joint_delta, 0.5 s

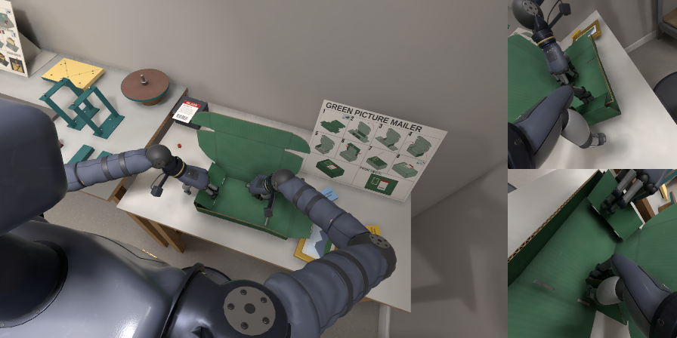R joints 54 43 -88 90 68 -44 -40, 487 -165 22, 17 -25 -95, 9 97 -24, 19, tips 16 42 122, 21 60 126, -1 93 122, -14 94 124, -28 104 102. L joints 27 34 -57 105 57 -59 -28, 406 56 59, 0 3 -100, -21 98 3, 73, tips 15 -8 125, 24 -96 124, 6 -97 125, -10 -42 62, -22 -40 57. Torso joints 810. Base. Camera 81 -220 885, 51 13 -85, 32 -95 4

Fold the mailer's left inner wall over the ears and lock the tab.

R496477487470500483498485t501518491i501496499m497509501r501508499l500500500 L423494537566311497732488t500500500i500510501m501515500r500501504l501500502 T499 B500500500
